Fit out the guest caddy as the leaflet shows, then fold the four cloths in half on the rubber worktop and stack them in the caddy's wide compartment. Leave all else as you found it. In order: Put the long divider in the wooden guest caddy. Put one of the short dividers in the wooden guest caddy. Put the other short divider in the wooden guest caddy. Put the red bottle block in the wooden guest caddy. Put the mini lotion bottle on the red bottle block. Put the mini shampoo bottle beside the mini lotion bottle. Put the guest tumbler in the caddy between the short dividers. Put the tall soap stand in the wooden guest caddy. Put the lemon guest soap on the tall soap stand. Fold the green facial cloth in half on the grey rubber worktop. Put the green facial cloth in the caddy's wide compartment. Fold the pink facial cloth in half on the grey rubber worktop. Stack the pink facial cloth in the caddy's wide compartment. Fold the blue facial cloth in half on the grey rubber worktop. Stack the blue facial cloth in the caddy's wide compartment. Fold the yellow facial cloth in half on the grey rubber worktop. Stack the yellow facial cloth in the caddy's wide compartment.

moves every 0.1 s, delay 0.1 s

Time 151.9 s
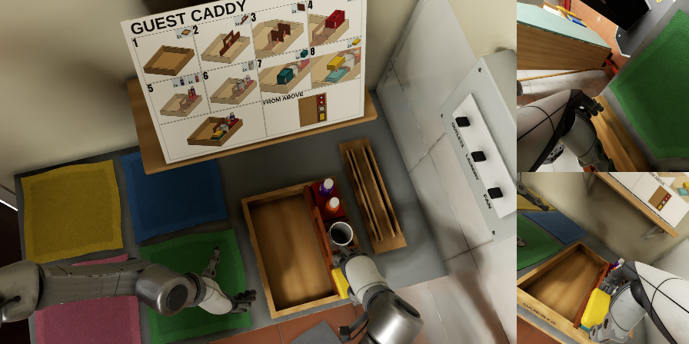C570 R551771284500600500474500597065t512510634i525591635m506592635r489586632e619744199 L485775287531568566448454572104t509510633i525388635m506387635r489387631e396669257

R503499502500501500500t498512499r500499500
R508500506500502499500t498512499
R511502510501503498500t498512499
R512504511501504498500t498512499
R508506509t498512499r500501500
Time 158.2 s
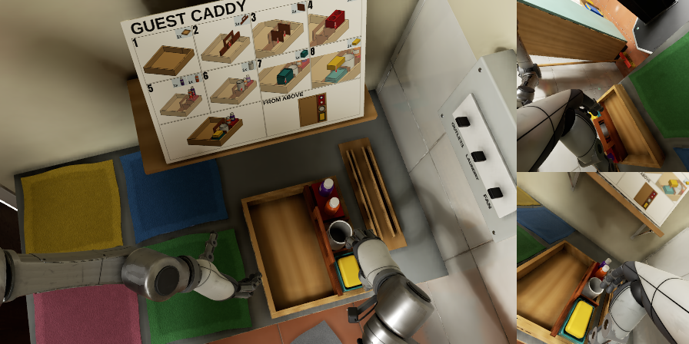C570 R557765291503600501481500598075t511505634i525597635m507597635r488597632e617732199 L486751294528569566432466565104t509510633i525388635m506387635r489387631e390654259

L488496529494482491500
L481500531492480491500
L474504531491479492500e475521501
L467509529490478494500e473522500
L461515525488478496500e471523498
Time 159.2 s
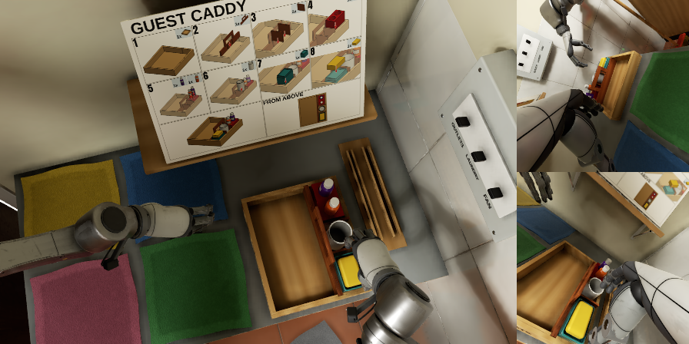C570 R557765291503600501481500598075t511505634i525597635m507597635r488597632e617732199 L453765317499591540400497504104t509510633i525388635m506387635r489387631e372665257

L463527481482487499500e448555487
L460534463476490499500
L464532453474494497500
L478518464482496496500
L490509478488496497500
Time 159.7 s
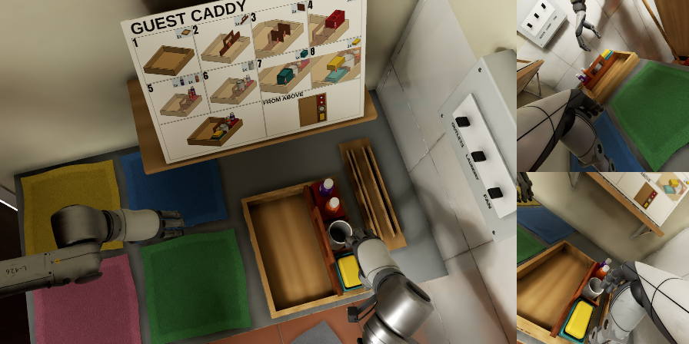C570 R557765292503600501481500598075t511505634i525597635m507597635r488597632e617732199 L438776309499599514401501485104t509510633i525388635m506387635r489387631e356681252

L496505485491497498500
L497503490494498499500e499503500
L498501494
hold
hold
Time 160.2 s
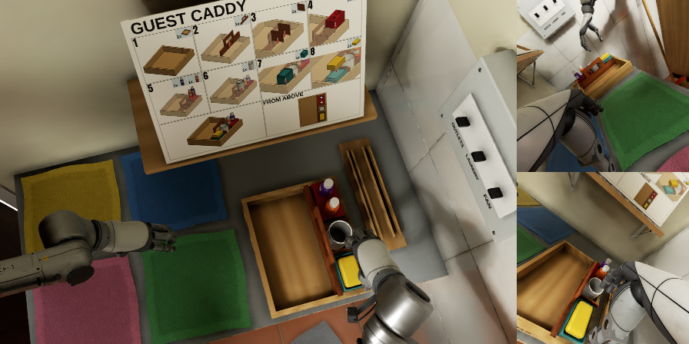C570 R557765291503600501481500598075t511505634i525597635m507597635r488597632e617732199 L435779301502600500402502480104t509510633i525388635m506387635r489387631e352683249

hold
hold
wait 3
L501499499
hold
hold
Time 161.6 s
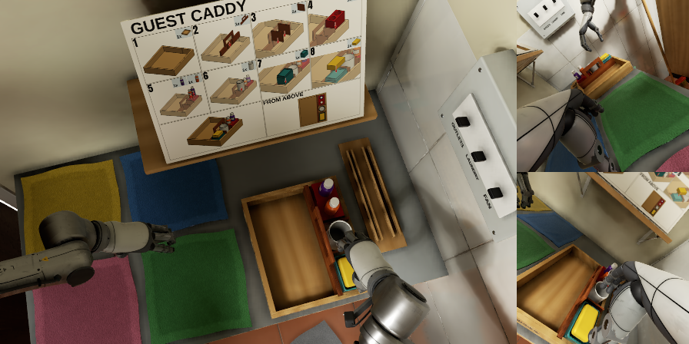C570 R551765290502600500470500596073t511506634i525595635m507595635r488596632e616732200 L435780301502600500402502480099t509506634i525390636m506389635r489391631e353683250

R472499491500484502500t500505500i500496500m500497500r500497500 Lt501491500i500506499m500510500r500509500
R472500491499484501500t500511499i500492500m500494499 L500501499t502490500m500511500r500511500
R471500491499484501500t500501500i500498500m500498500r500499500 L500502498t501491500m500505500r500505500
R472501492500484501500t500501500i500499500m500499500r500498500 L499502498t501496500i500503499m500505500r500505500
R472503493500484500500t499496500m500499500r500497500 L499501499t501495500m500505500r500505500
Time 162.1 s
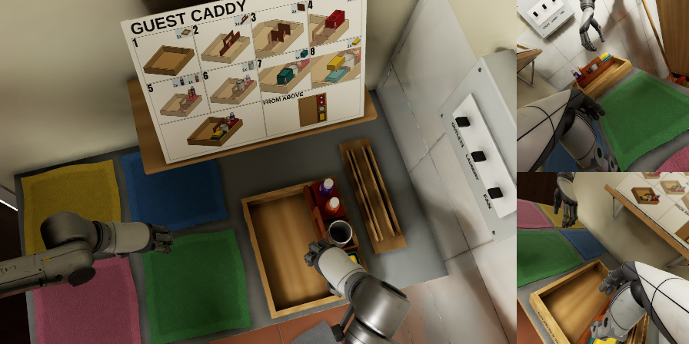C570 R536766285500600500443500582055t513517634i525588635m507590635r488593632e613732205 L435781301502600500402502480079t511496634i524400636m506401635r489401631e353684250

R472503493500484500500 L500501499i500504500
R472504493500484501500t500501500i500498500r500499500 L500502499t501496500i500504500m500505500r500505500
R472505493500484501500t500502500i500499500r500498500 L500502498i500504500
R472506493500484500500t500507500i500496500m500499500r500497500 L500501498t501496500i500504500m500504500r500504500
R471507493500484500500t500501500i500498500m500497500 L500501498i500504500
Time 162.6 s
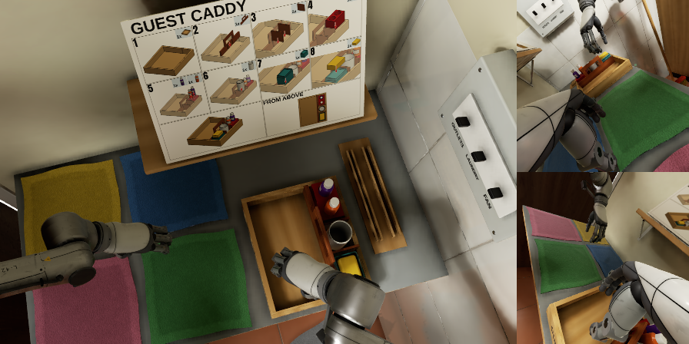C570 R520768282500600500421500561058t513514634i525588635m507589635r489590632e608735213 L435782301502600500402502480068t512491634i524405636m506408635r489407631e353685250

R470508492500484500500t500506499i500496499m500498500r500496500 L500502499t501496500i500504500m500504500r500504500
R469507492500484500500t500499500i500499500m500499500r500499500 L500502499i500504500
R469507491500484501500t500501500i500498500m500497500r500497500 L501502499t501497500i500504500m500504500r500504500
R468507489500485501500t500502500i500498500m500499500 L501502498i500504500
R467508488500486500500t500510499i500494500m500497500r500497500 L500503498t500493500r500504500
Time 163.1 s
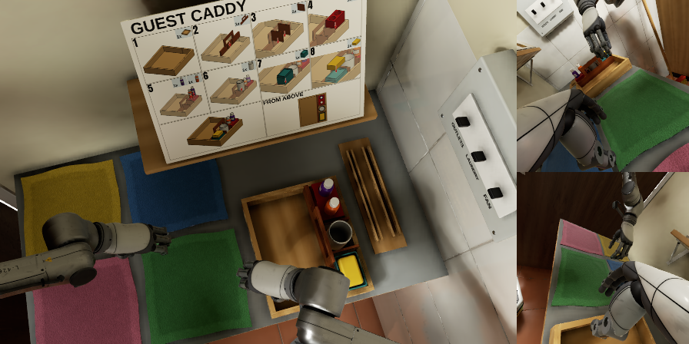C570 R503773278500600500406500533051t513518634i525585635m506587635r489586632e599738224 L435784301502600500402502480058t513486634i524411636m506413635r489412631e353685251

R465508486500488500500t500501500i500498500 L500503498t500499500i501501500m500501500r500501500
R461508484500489501500t500500501i500498500m500496500r500497500 L501503499t500497500i501503500m500504500r500503500
R459508482500490501500t500503500i500498500m500498500 L501503499t500497500i500503500m500502500
R458509481500491500500t500500501i500499500m500500501 L500503499t501488498i499507499m500503499r500504500
R457511481500491500500t500501500i500499500m500497500r500498500 L500504498t500499500i500502500m500502500r500502500
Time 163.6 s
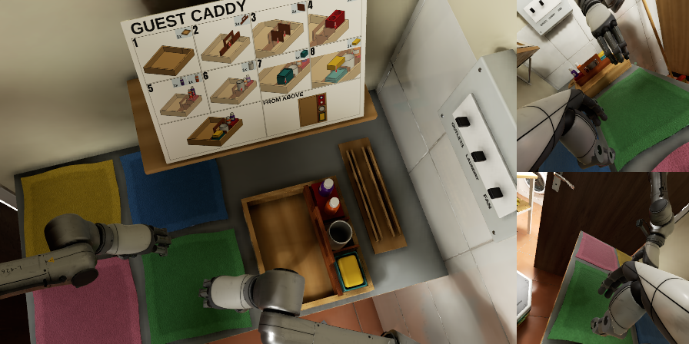C570 R483778271500600500401500511043t514522634i524580635m506582635r489582632e585743234 L435786301502600500402502480049t513482634i525416636m506417635r489416631e354687251

R456512481500490501500t500503499i500498500m500498500r500497500 L501504498t500499500i500504500m500504500r500504500
R458513481501490501500t501511498i500495499m500496499 L501505499t500498500i500503500m500502500
R460514482501490500500t500501500i500498500m500498500r500497500 L501507499t501488498i499508499m500503499r500504500
R464516484500490500500t500499500m500499500 L501508498t500500501i500502500m500502500e505505505
R468519486500491501500t499501500i500498500m500498500 L501510498t499500500i500501500m500501500e505506505
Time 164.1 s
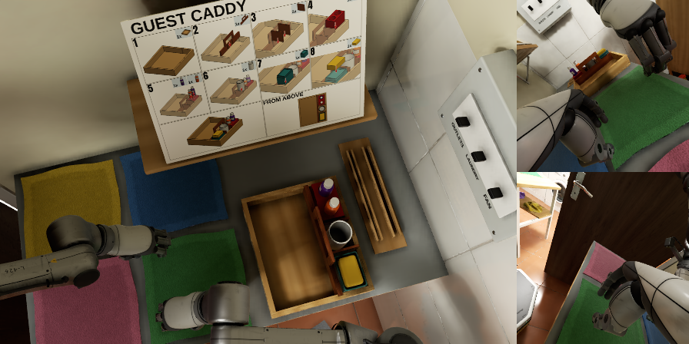C570 R457786261501600500401501490033t515528634i524576635m506579635r489578632e562751243 L435790301502600500402502480032t515471633i524424635m506421635r489422631e355689252

R473525488500494502500t500498500i500500501m500499500 L501517499t500493499i500506499m500504500e506513507
R478530490500496502500t499500500m500500501 L501525499t500502500i501500500m500502500e507517508
R484528493t499497500i500501500m500499500 L501525498t500496500i500502500m500501500
R490522495500499502500 L501520498t499506502i500496501
R496512497 L501511498t499504501
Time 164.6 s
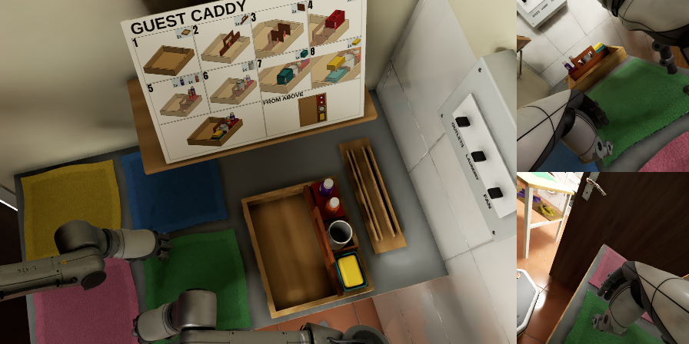C570 R444801256499600499402499481035t515526634i524576635m506578635r489577632e552759241 L435801301502600500402502480030t515471633i525426635m506424635r489422631e357696255

Rm500499500
R501499498
hold
hold
hold
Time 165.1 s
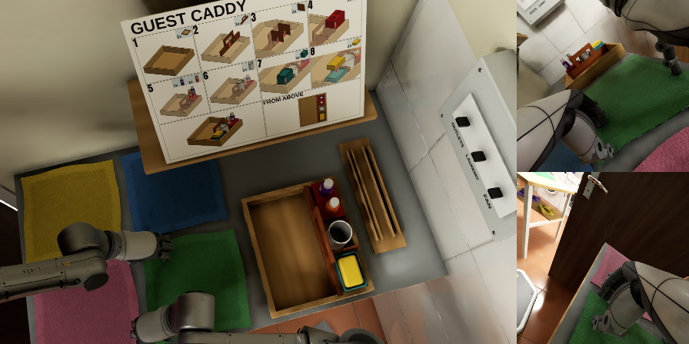C570 R443803256498600499402498480035t514525634i524576635m506577635r489577632e552760241 L435803301502600500402502480036t514476634i524424635m506423635r489422631e357696256

R502499499
R503499499 L502499498
hold
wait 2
R501501499 L501500499
R501503499 L501502499
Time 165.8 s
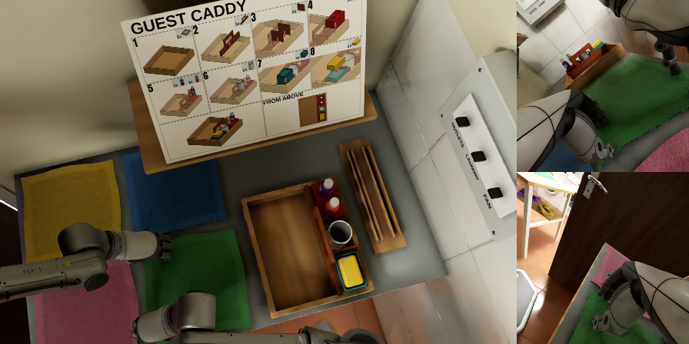C570 R443803256498600499402498480035t514525634i524576635m506577635r489577632e552760240 L435803301502600500402502480036t514476634i524424635m506423635r489422631e358696256

R501504499500500501500 L501503498
R501503499 L501502498
R501503499 L501502498
R501503499500500501500r500499500 L501502498
Rt500504500i500498500m500499500r500496500 L501502498
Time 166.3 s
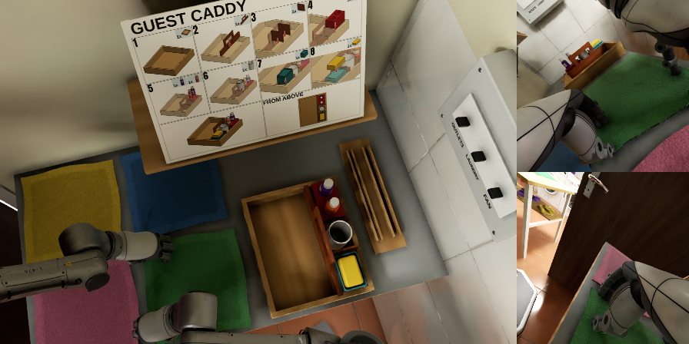C570 R443805256497600499402497480035t514525633i524576635m506577635r489577632e553761239 L435805301502600500402502480036t514476634i524423635m506423635r489422631e358697256

Rt500508499i500496500m500498500r500495500 Lm500500501
Rt500510498i500495499m500497499 Li501500500
Rt500509498r500497500
Rt500506500i500498500m500498500r500498500 Lm501500500
Rt500504500 Lt500499500
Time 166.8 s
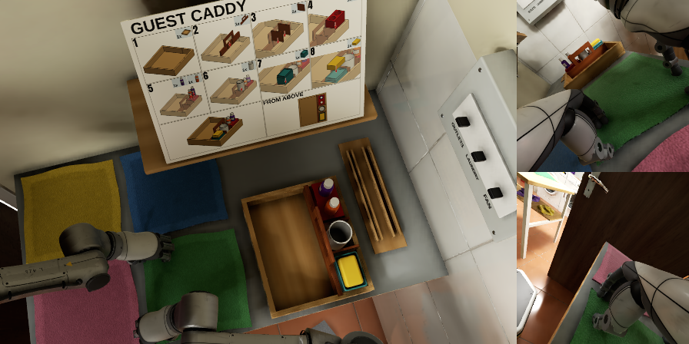C570 R444805256497600499402497480028t515529633i525572635m506574635r489571632e553761239 L435805301502600500402502480036t514476634i525424635m507424635r489422631e358697256

Rt500507499i500498500m500498500r500499500 Lt500497500i500501500m500501500r500503500
Rt500509498i500497499m500496499r500498500 Lt501491498i499504499m500503499r500507500
Rt500506499i500498500m500497500 Lt501485497i499508498m500504499
Rt500503499i500500501r500498500 Lt501483496i499509498m500505499
Rt500507499i500498500m500499500 Lt501480494i499511497m500506498
Rt500507499m500498500r500498500 Lt501483494i499511497m500508498r500502500
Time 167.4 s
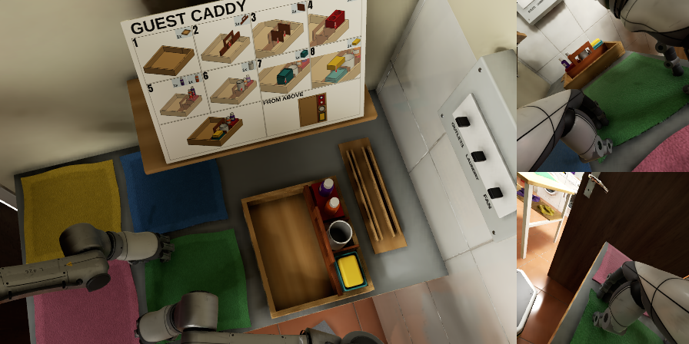C570 R444805256497600499402497480024t515530633i525570635m506572635r489569632e553761239 L435805301502600500402502480021t516465632i524429634m507426635r489429631e358698256

Rt500507499 Lt500487496i499509498m500508498r500503500
Rt501513497i499495499m500496499r500498500 Lt499493498i500506499
Rt501517495i499493498m500495498 Lt499492497i500507498m499505499r500503500
Rt502524492i499489497m500492498 Lt499493498m499505500r500503500
Rt501517494r500498500 Lt499496499i499506499m500504500r500503500
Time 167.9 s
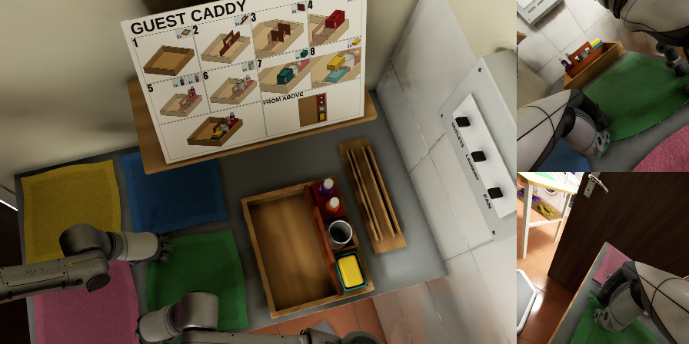C570 R444805256497600499402497480012t517538632i524566634m506569634r489567632e553761239 L435805301502600500402502480002t518453629i524436633m507433633r489432631e358698256

Rt500508497 Lt499498500i499505499m500503500r500503500
Rt500510497i499492498m500496499r500497500 Lt499497499i499506499m500504499r500503500
Rt500509497i499493498 L501500499t499497500
Rt500513495i499490497m500494498r500497500 Lt500491497i499509498m500505499
Rt500513495 Lt500490496i499509497r500501500
Rt501514494i499489496r500498500 Lt500487494i499511496m500506498r500502500
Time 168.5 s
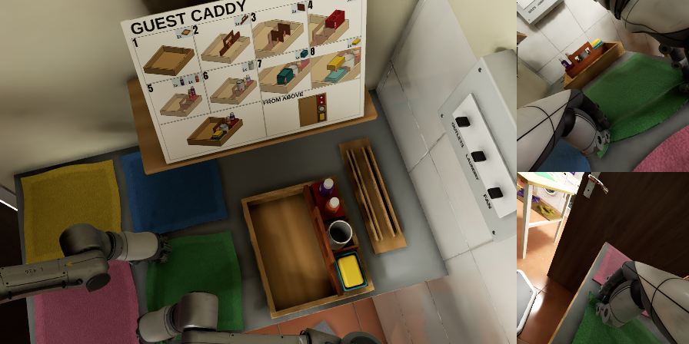C570 R443805256496600499402496480002t518545631i524563634m507564634r489563632e553761239 L435805301502600500402502480001t518453630i524437634m506435634r489437631e358698256

Rt501517493i499488496m499493498 Lt501484493i499513495m500507497
Rt501518492i499487495r500498500 Lt501483492
Rt501518492 Lt501483492i498513495m500507497
Rt501519492i498486495m500492497 Lt501483492i498514495m499508497r500501500
Rt501519492r500498499 Lt501483492
Rt501519492 Lt501483492i498514495
Rt501520492i498485495m500491497 Lt501482492r500501500
Rt502520491i498485494r500498500 Lt501482492i497514495m500507498
Rt502520491 Lt501482492
R501497499t502521490i498484493m500491496r500498500 L501497499t501482492r499501500
R502492499t502521491i498484494 L502493499t501481491i498515494m500508497r499502500
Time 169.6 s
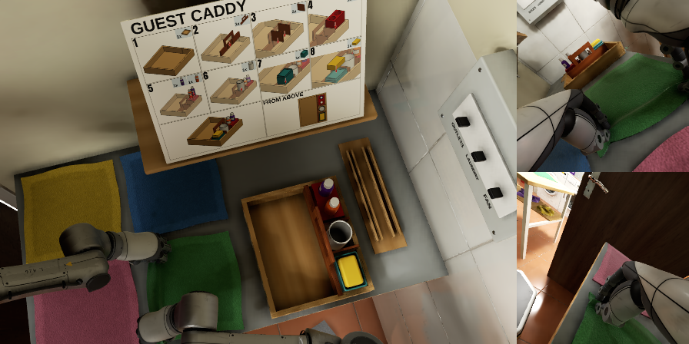C570 R443805256496600499402496480001t518546632i524562635m507563635r489559632e553761239 L435805301502600500402502480000t518452631i525438635m506438634r489441631e358697256

R504486500t502521491 L504487499500500501500t501481491
R507482500500500501500t502521491 L507482500t501481491i498516494e506487503
R511481500500500502500t502521490i499483493m499490496r500498500 L511481500500500502500t501481491e509486505
R514483502500500502500t502522490 L515482501500500503500t502480491e514487508
R516486502499500502500t502522490 L517486501499500503500t502480491m500507497r500501500e516489509
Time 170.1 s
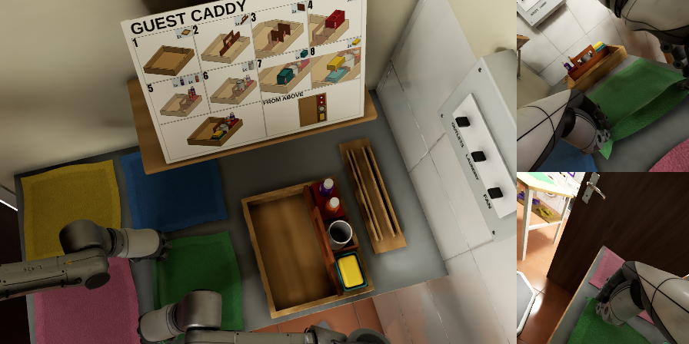C570 R446798256495600499402495481001t518546632i524563635m507563635r489558632e556758240 L438798302501600500402501480000t518452631i526439635m506439634r488443631e360692257

R517488503499500503500t502522490 L519488502499500503500t502480491m500508497
R518489503499500503500t502522490 L519489503500500503500t502480491
R519491503499500503500t502522490 L520490503500500503500t502479490i496516493
R520493502499500503500t502522490 L521492502500500503500t502479490r500501500
R521494503499500503500t502522490 L522494502500500503500t502479490
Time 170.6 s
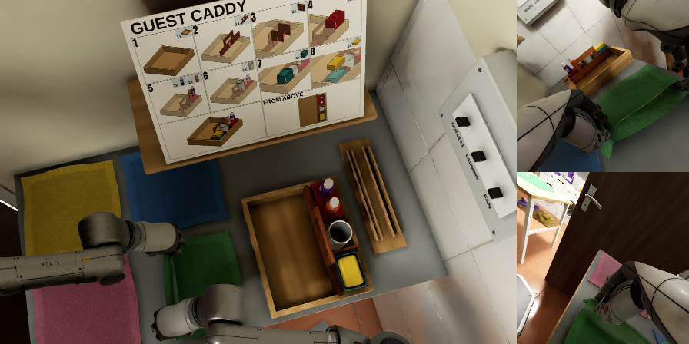C570 R455792258490599498402490481001t518546632i525563635m507563636r489557632e566755239 L447792304495600499402495480000t518452632i526439635m506439635r488444631e369685261

R521496503500500503500t502522490 L521496502499500503500t502479490
R520499503500500503500t502522490 L521498503499500503500t502479490i497517493e525499511
R520501503499500503500t502522490 L521500503500500503500t502479490e526500511
R521502504499500503500t502522490 L522501503500500503500t502479490e525502510
R520502503499500503500t502522490 L521502502500500503500t502479490m500508496
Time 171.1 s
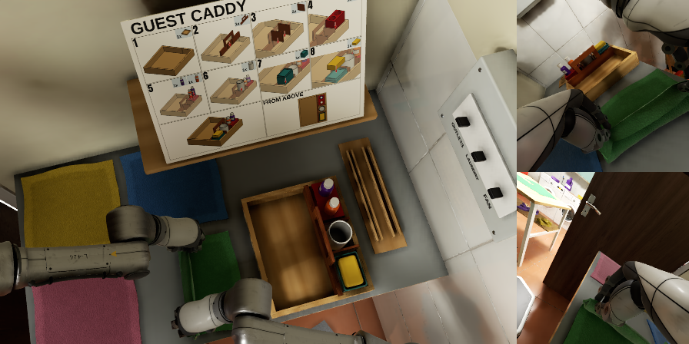C570 R466790260484599497403483481001t518546632i525563635m507563636r489557632e577754233 L458791306489599497403489480000t518452632i525439635m506440635r488444631e381683266

R520504503499500503500t502522490m499489495 L520503502500500503500t502479490
R519507503499500502500t502522490 L519507502500500503500t502479490
R517511502499500502500t502522490 L518510503500500502500t502479490
R513514502500500502500t502522490m500489495 L514513502500500502500t502479490
R510515502500500502500t502522490 L510515501t502479490
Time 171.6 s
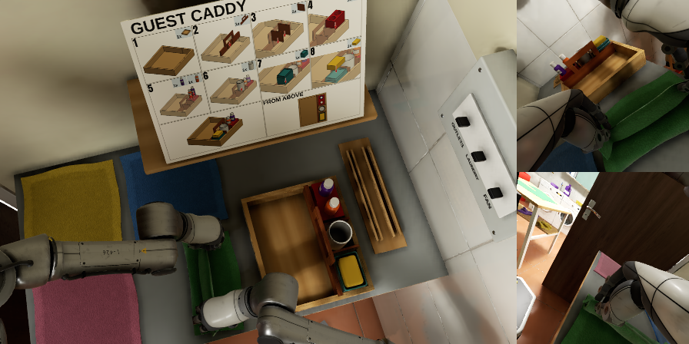C570 R477795262478597495404477481001t518546632i525563635m506563636r489557632e586754226 L470795308483598496403483481000t518452632i525439635m506440635r488444631e395687271

R507514500t502522490 L506514500t502479490
R503510499t502522490 L503511499t502479490
R500506499t502522490 L500506499500500501500t502479490
Rt502522490 Lt502479490
Rt502522490 L500499498t502479490
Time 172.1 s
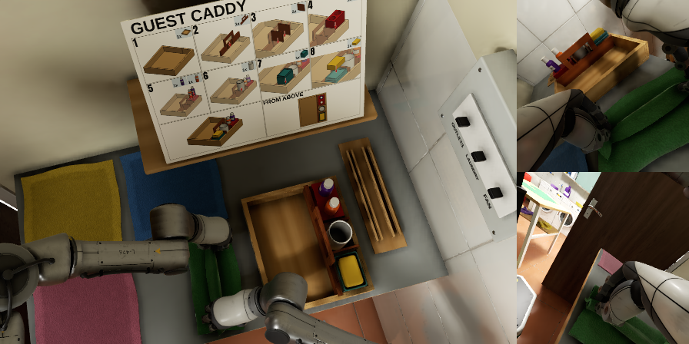C570 R480801263477597495405476481001t518546632i525563635m506563636r489557632e587756223 L472801309481598496404481481000t518452632i525439635m506440635r488444631e398691272

R500499499t502522490 Lt502479490
Rt502522490 L500498498t502479490
R498495499t502522490 L497494498501500499500t502479490e498496499
R496489498501499498500t502522490 L495489498501500498500t502479490e493495498
R493482498501499496500t502522490 L491482497501500496500t502479490e485492496
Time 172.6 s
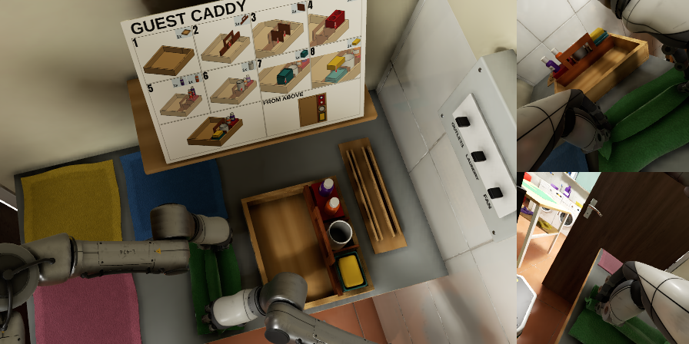C570 R480800263477597495405476481001t518546632i525563635m506563636r489557632e587756224 L472800309482598496404481481000t518452632i525439635m506440635r488444631e398689272

R490477498501500496500t502522490 L488476497501500495500t502479490
R489475498501500495500t502522490 L487474497501499495500t502479490
R489475497501499495500t502522490 L486475496501499495500t502479490
R488475497501499496500t502522490 L486476496501500496500t502479490
R488476497501500496500t502522490 L486476496500500496500t502479490
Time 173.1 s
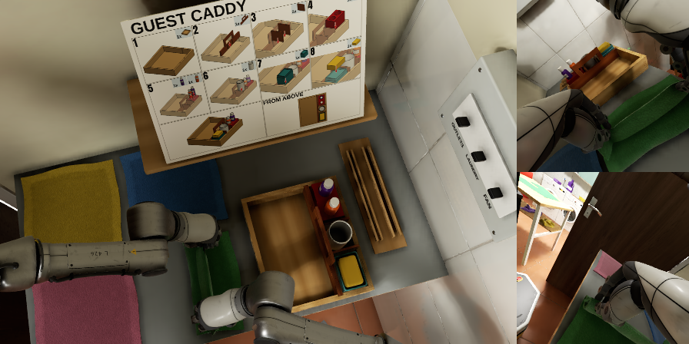C570 R475788262485599497403485480001t518546632i525563635m506563636r489557632e583750231 L466788308490600498403490480000t518452632i525439635m506440635r488444631e386682268

R488477497501499496500t502522490 L486476496500499496500t502479490e479492490
R487477497500499497500t502522490 L484477496501499497500t502479490
R485477496500499498500t502522490 L484477495501499498500t502479490
R485478495501499498500t502522490 L483478495500499498500t502479490
R485478495501499497500t502522490 L483478495500499498500t502479490
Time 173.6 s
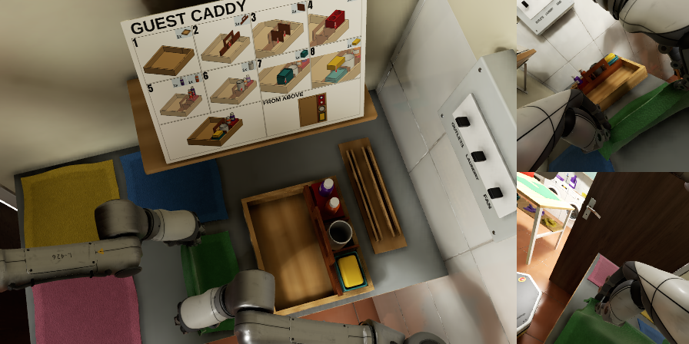C570 R468776261491600498403491478001t518546632i525563635m506563636r489557632e577742240 L458776307497600500402497478000t518452632i525439635m506440635r488444631e374676261

R485477496501498497500t502522489 L484478495500499497500t502479490
R485477496t502522489 L484477495500499497500t502479490
R485477496500499498500t502522489 L485477495500499498500t502479490
R487476497t502522490 L487477496t502479490e488492488
R488476497t502522490 L488477497t502479490
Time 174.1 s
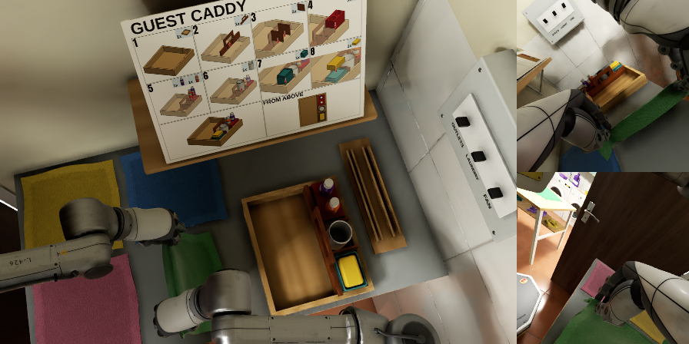C570 R459762260497600499403497476001t518546632i525562635m506563636r489557632e566732250 L448762305502600500403502476000t518452632i525439635m506440635r488444631e360672251

R491480497t502522490 L491480497t502479490
R493485497t502522489i497483493 L494485498t502479490
R496492498t502522489 L497492498t502479490
R500497499t502522489 Lt502479490
Rt502522489 Lt502479490m500509496
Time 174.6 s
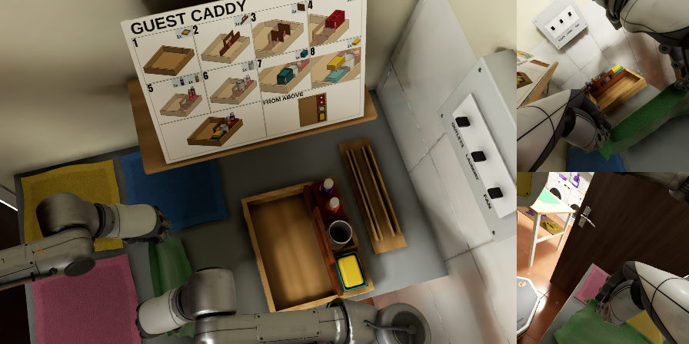C570 R455755259497600499403497476001t518546632i524562635m506563636r489557632e563728253 L444755304502600500403502476000t518452632i525439635m506440635r488444631e356670248

Rt502522490 Lt502479490
Rt502522490 Lt502479490
Rt502522490 Lt502479490
Rt502522489 Lt502479490
Rt502522489 Lt502479490
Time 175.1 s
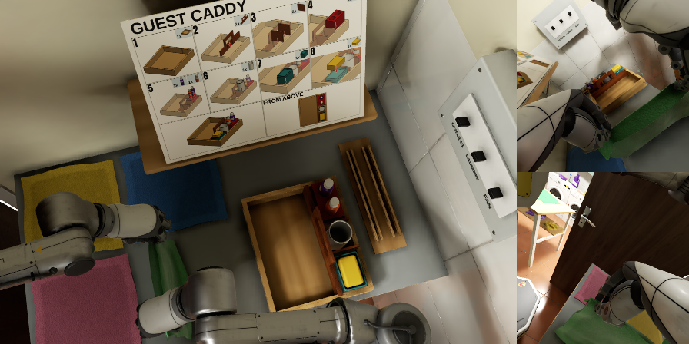C570 R455755259497600499403496476001t518546632i524562635m506563636r489557632e563728253 L444755304502600500403502476000t518452632i525439635m506440635r488444631e356670248

Rt502523489r500499499 Lt502479490
Rt502523490 Lt502479490
Rt502523490 Lt502479490
Rt502522489r500499500 Lt502479490
Rt502522489 Lt502479490
